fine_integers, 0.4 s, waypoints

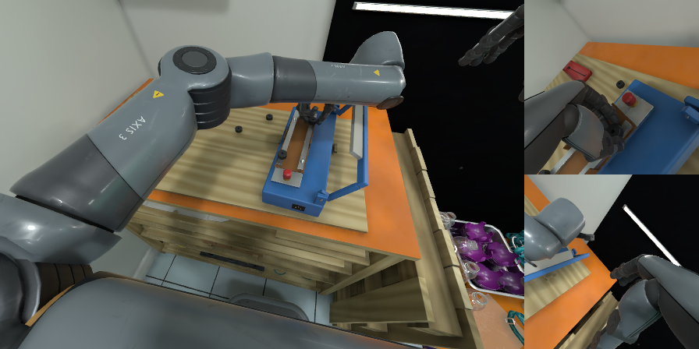R 522 -303 320, 0 0 -100, 97 26 0, 96, tips 17 -13 122, 29 106 123, 6 107 125, -18 107 121. L 632 -39 112, 0 0 -100, -38 -93 0, 19, tips 17 -28 124, 25 -64 125, 6 -63 125, -13 -40 66. Base. Camera 123 14 480, 59 12 -80, 19 -98 0
52248,-30321,32009,19133,24916,-69,9600,1689,-1277,12192,2906,10601,12348,560,10705,12460,-1798,10686,12106,63208,-3940,11222,-30822,6058,-20,1862,1715,-2833,12381,2501,-6363,12494,560,-6329,12473,-1310,-4014,6649,0,0,0

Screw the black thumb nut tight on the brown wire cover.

52234,-30341,32012,19131,24915,-67,9600,1682,-1267,12194,2905,10594,12350,560,10697,12462,-1797,10677,12109,63193,-3999,11249,-30288,8341,-12,111,1812,-4284,11980,2500,-5798,12284,560,-5544,12177,-1315,-4019,6139,0,-2,-1
